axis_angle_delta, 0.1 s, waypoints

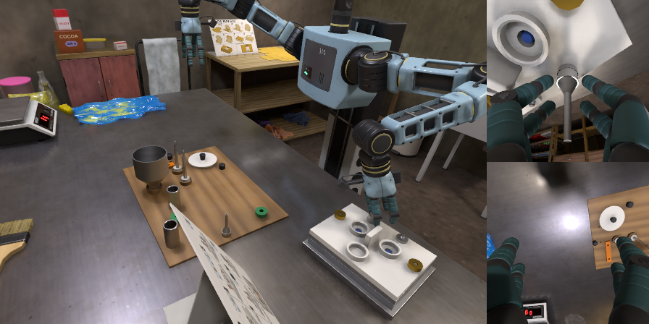R 525 -169 334, 0 0 -100, 0 100 0, 112, tips 19 -66 131, 19 66 131, -19 66 131, -19 -66 131. L 195 510 92, -31 15 -94, -45 -89 0, 32, tips 19 24 131, 19 -25 131, -19 -24 131, -19 24 131. Base. Camera 727 911 578, -30 -79 -53, -94 34 4

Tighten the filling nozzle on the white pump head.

right position: -0.1 0.0 -0.1; rotation: 0.70 -0.72 0.00 0.1
left position: -0.1 -0.5 -0.1; rotation: 0.01 0.00 1.00 14.6; gripper: 3.2; thumb: 0.0 0.0 0.0; index: 0.0 0.0 0.0; middle: 0.0 0.0 0.0; ring: 0.0 0.0 0.0
base: 0.0 0.0 0.0
